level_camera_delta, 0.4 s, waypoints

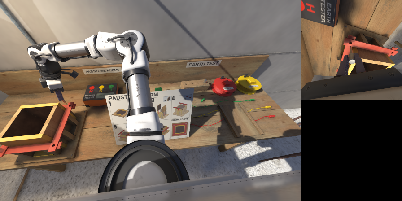R -466 435 352, -26 95 -18, 59 1 -80, 19. Base. Camera 647, 0 80 60, 100 0 0

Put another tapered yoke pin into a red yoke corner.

R501521500500500500481
